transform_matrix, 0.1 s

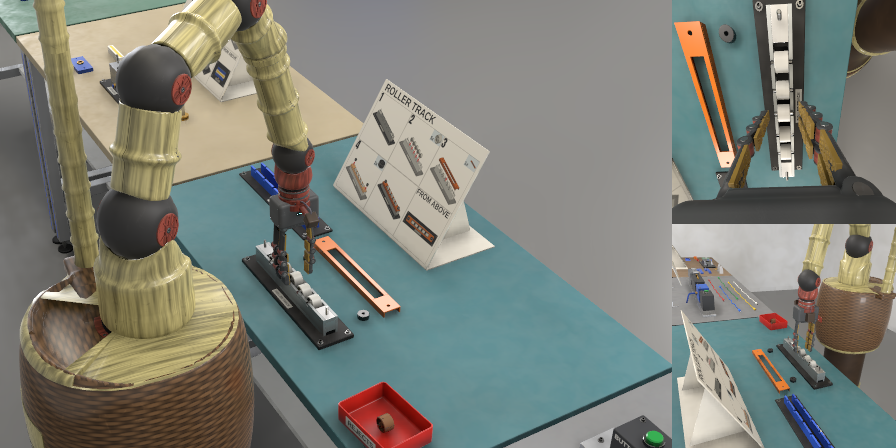R 410 277 83, 0 0 -100, -100 -10 0, 48. Camera -253 -1412 1372, 34 77 -55, 91 -41 0
matrix: 0.100 -0.995 -0.003 0.410 -0.995 -0.100 -0.005 0.277 0.005 0.004 -1.000 0.083; gripper: 0.048

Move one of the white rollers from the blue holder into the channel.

matrix: 0.100 -0.995 -0.002 0.412 -0.995 -0.100 -0.004 0.277 0.004 0.002 -1.000 0.098; gripper: 0.054
